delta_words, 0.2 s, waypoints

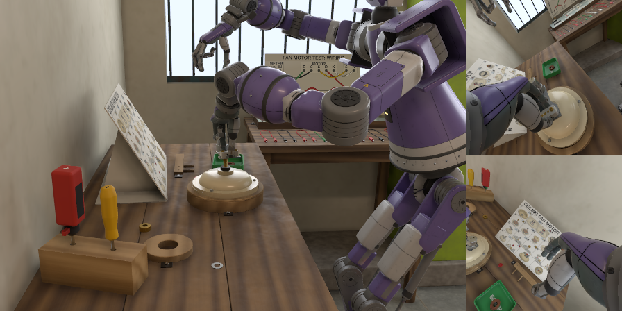R -62 176 1539, 0 100 0, -94 -1 -33, 62, tips 15 8 124, 24 85 125, 6 85 125, -10 40 66. L -8 359 1225, 2 100 -5, 26 -6 -96, 15, tips 15 -31 124, 24 -60 125, 6 -61 125, -10 -43 56. Base. Camera 509, 0 29 96, 100 -1 0

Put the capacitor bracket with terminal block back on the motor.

R right 0 close 1t500500500i499500500m500500500r500500500 L right 1 down 3 near 1 tipaway 0 close 14t503480494i498512496m499509496r500500500 B500500500
